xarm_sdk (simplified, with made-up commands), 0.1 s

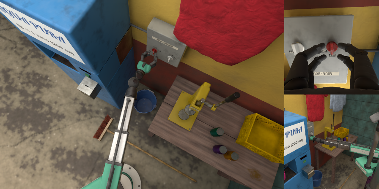R 809 731 1152, 86 50 -11, -50 87 0, 32, tips 19 -24 147, 18 24 146, -18 24 146, -18 -23 147. Camera 459 247 2230, 13 25 -96, 86 -51 -1
arm.set_servo_cartesian([809.3, 731.4, 1151.8, 178.8, 83.4, -151.2])
arm.set_gripper_position(213)
arm.move_thumb(18.9, -23.5, 146.6)
arm.move_index(18.4, 24.1, 146.3)
arm.move_middle(-18.4, 23.9, 146.4)
arm.move_ring(-18.4, -23.1, 146.6)

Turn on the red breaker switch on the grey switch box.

arm.set_servo_cartesian([819.5, 737.7, 1151.8, 179.0, 83.5, -151.0])
arm.set_gripper_position(158)
arm.move_thumb(18.9, -18.4, 146.6)
arm.move_index(18.4, 20.0, 146.3)
arm.move_middle(-18.4, 20.6, 146.4)
arm.move_ring(-18.4, -18.1, 146.6)
